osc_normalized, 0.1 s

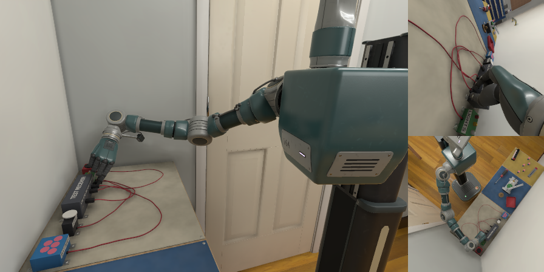R 653 -223 35, 41 19 -89, -34 94 5, 0, tips 15 37 125, 16 58 126, 7 45 63, -10 43 56, -22 41 51. Base. Camera 328 443 383, -5 -96 -28, -100 4 1

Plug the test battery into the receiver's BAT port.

[0.002, 0.003, -0.004, 0.000, 0.000, 0.000, 1.00, 0.005, 0.022, -0.016, 0.006, -0.022, -0.016, 0.000, 0.000, 0.000, 0.000, 0.000, 0.000, 0.000, 0.000, 0.000, 0.000, 0.000, 0.000]
